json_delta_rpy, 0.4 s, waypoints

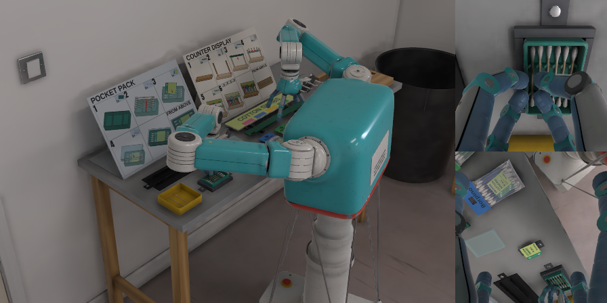R 242 -110 990, 0 0 -100, 0 100 0, 126, tips 0 -73 123, 72 0 123, 0 72 123, -72 0 123. L 405 147 838, 0 -1 -100, -87 -50 1, 12, tips 0 13 123, 13 0 123, 0 -13 123, -13 0 123. Base. Camera -425 1617 2000, 39 -75 -54, -89 -46 0

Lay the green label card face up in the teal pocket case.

{"right": {"position": {"x": 0.1, "y": 0.0, "z": 0.0}, "grip": 0.97, "thumb": {"thumb_x": 0.0, "thumb_y": 8.0, "thumb_z": 0.0}, "index": {"index_x": -8.0, "index_y": 0.0, "index_z": 0.0}, "middle": {"middle_x": 0.0, "middle_y": -8.0, "middle_z": 0.0}, "ring": {"ring_x": 8.0, "ring_y": 0.0, "ring_z": 0.0}}, "left": {"position": {"x": -0.1, "y": -0.4, "z": 6.5}, "grip": 0.11, "thumb": {"thumb_x": 0.0, "thumb_y": 0.6, "thumb_z": 0.4}, "index": {"index_x": 1.0, "index_y": 0.0, "index_z": 0.5}, "middle": {"middle_x": 0.0, "middle_y": -0.8, "middle_z": 0.4}, "ring": {"ring_x": -1.3, "ring_y": 0.0, "ring_z": 0.5}}}
